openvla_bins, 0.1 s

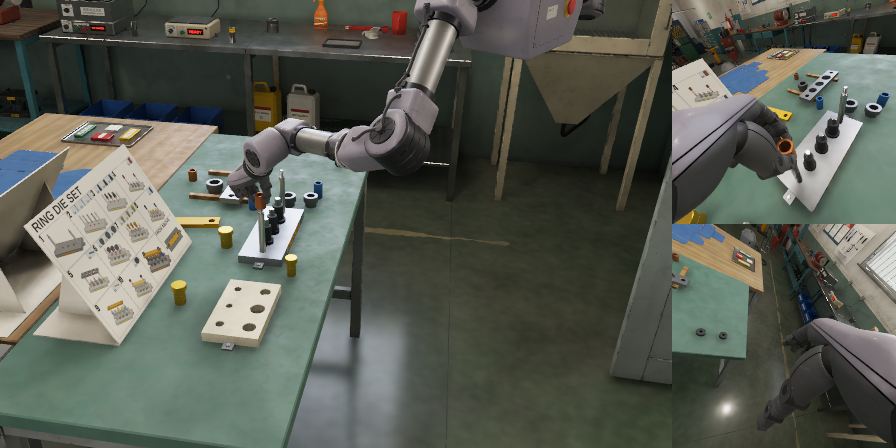R 311 -561 2051, -2 88 48, -78 -31 55, 96, tips 15 -12 123, 26 105 124, 5 106 125, -16 106 122, -40 102 103. L -180 -66 1552, 20 67 71, 77 34 -54, 17, tips 15 -30 124, 22 -62 125, 5 -63 126, -12 -42 56, -28 -40 51. Base. Camera 869, 2 -88 -48

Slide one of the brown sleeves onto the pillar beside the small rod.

128 128 128 128 128 128 255 128 128 128 128 128 128 128 128 128 128 128 128 128 128 128 128 131 130 128 128 128 7 128 128 128 128 128 128 128 128 128 128 128 128 128 128 128 128 128 128
